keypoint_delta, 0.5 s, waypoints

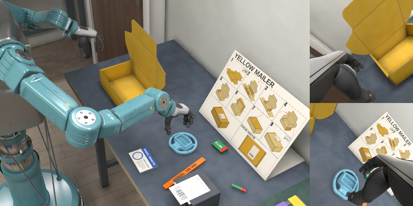R 83 1105 1112, 2 100 -3, 82 0 58, 64, tips 15 7 124, 21 86 126, 4 86 125. L -272 1061 1542, 12 99 -1, -87 10 -48, 71, tips 15 -4 124, 22 -90 126, 4 -89 125. Base. Camera 1214, 0 66 75, 100 0 0

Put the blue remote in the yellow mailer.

R498499499498501499506499504t500500500i500500500m500500500 L499500499504499503496500499t500500500i501499500m500500500 B533503499
